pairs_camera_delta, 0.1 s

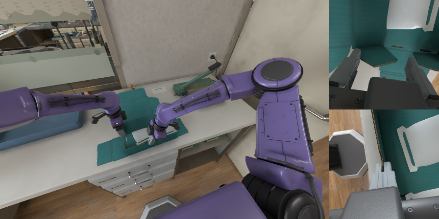R -68 165 578, -36 73 58, -36 -68 63, 3. L -236 103 621, 0 67 74, 35 69 -63, 80. Base. Camera 599, 0 -69 -72

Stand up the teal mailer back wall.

R: position x=-1 y=+4 z=+7 rotation rx=+0.0 ry=+1.1 rz=+0.8 grip=-3 | L: position x=+3 y=+7 z=-6 rotation rx=-1.3 ry=+0.3 rz=-0.3 grip=-2 | base forward=+0 left=+0 turn_left=+0.0
